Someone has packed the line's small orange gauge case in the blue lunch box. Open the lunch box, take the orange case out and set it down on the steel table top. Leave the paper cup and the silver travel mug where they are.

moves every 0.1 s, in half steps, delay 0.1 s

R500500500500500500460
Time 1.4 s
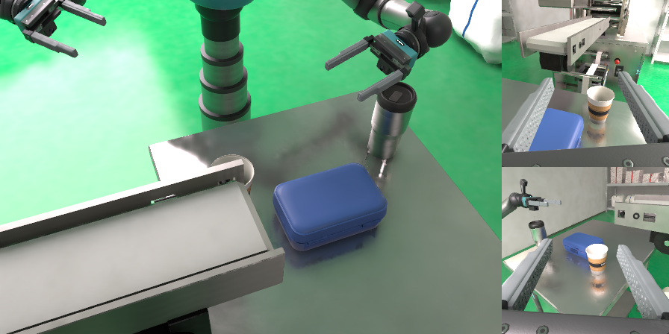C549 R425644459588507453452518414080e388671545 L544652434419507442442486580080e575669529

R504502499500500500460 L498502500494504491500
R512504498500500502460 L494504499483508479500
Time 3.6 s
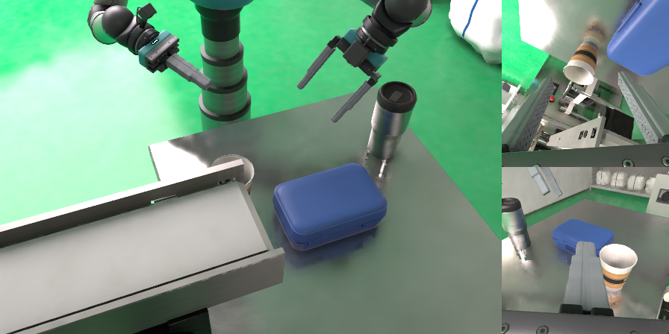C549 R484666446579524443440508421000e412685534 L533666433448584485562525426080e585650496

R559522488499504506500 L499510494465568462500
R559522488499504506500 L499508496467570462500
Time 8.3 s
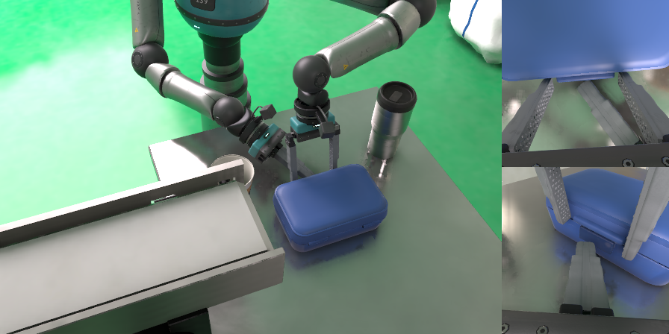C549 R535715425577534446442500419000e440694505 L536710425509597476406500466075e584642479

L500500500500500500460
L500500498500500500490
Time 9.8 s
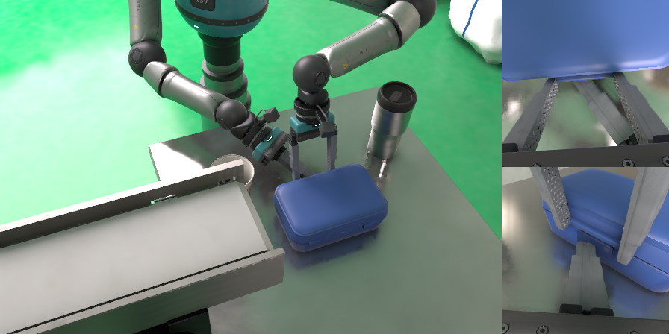C549 R537715423577534446442500418000e440689500 L536710425509596475406500466069e584642480

R504506489e503482483 L495494513
R502508489 L493488514
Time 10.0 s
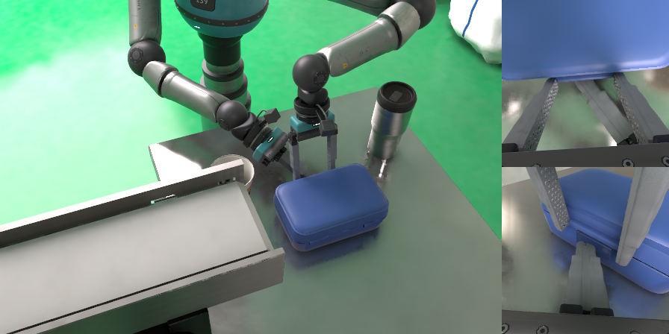C549 R537715423577534446442500418000e440688498 L536710425509596474406500466069e584643480

L491484514
R498506492 L490482512
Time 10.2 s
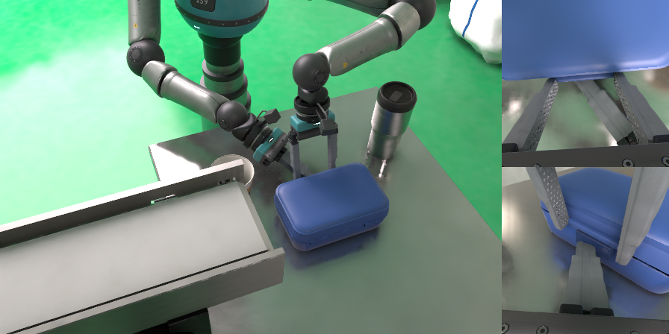C549 R537715423577534446442500418000e440687498 L536708425510596473406500466069e584643480

R493500506 L496490503
R485496517 L502494491504500501500
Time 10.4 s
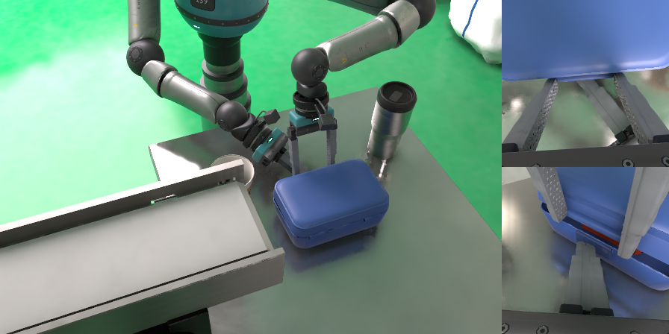C549 R536716424577534446442500419000e439688499 L536707425509597476406500466069e584643480

R478496521 L504490489
R477498519 L501490494
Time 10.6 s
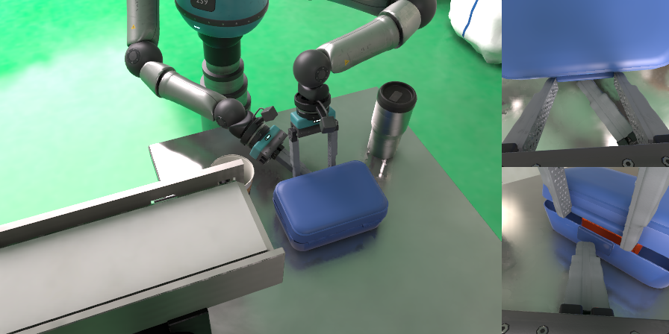C549 R533715426576534445442500419000e437691501 L536706424509597476406500466069e584642479

R486500509
R495500503
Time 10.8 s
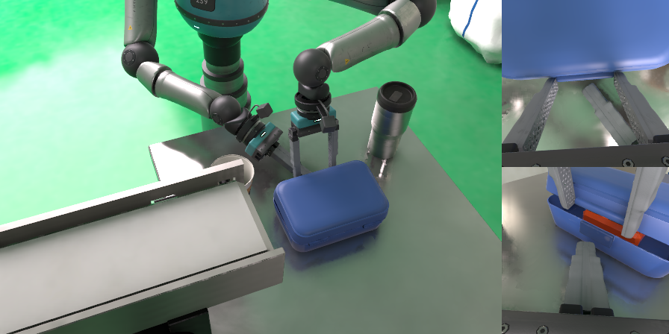C549 R532715427576534445442500419000e435692502 L536706424509597476406500466069e584641479

hold
R500500500
R498500500 L500496500498500500507
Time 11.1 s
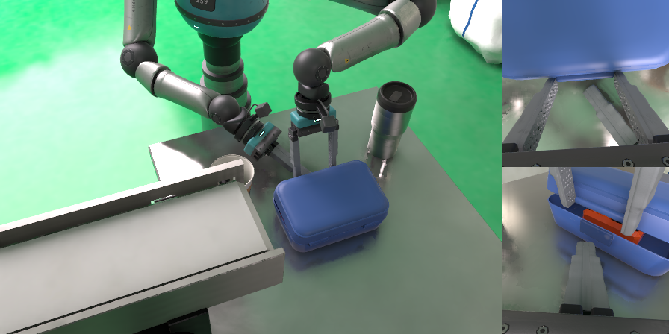C549 R532715427576534445442500419000e435692502 L536706424509597476406500466069e584641479

R489496506 L502482498496500499500
R476492513 L503464495
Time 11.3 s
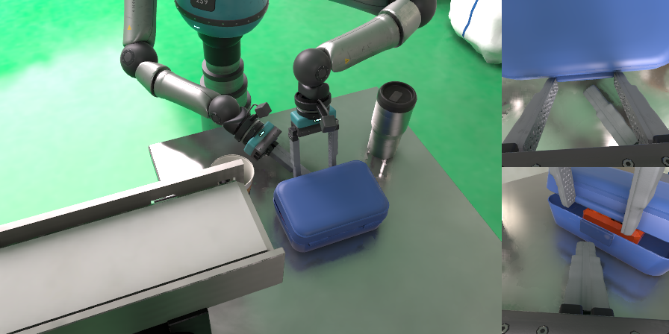C549 R532715427576534445442500419000e433692503 L536705424509596475406500466070e584642480

R458488523 L505444487496500499507
R443482530500500502540 L509430476
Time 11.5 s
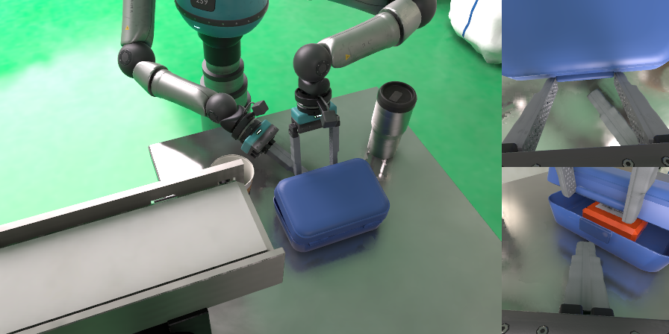C549 R529714429576534445442500419000e429693505 L536701423510596474406500466070e584641480

R436474538503498505540 L513428465496500499500
R433470543506496509540 L515432456494500499500
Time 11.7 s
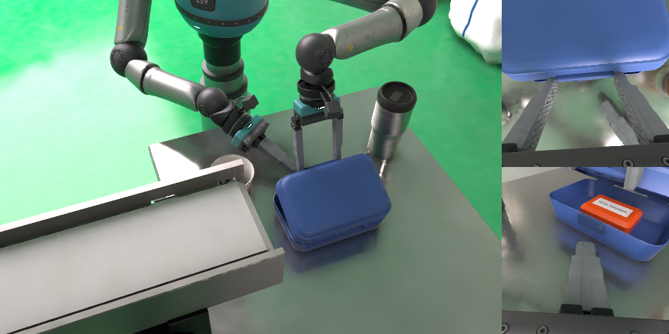C549 R522712433576536446442500419005e422694508 L537693420510596473406500466070e583638479

R434466545509496512540 L517440447494500499500
R436462546512496516540 L520446441494500499500
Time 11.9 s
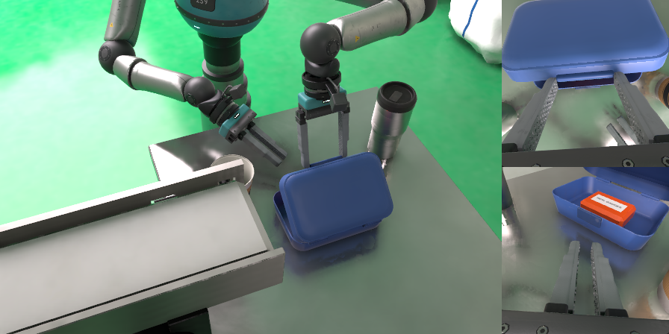C549 R515708438575540448443500418023e414692509 L539686415511595471406500466070e582634477

R436460546512494518540 L521456436494500499500
R436462546512494518540e436448495 L522464432494500499500
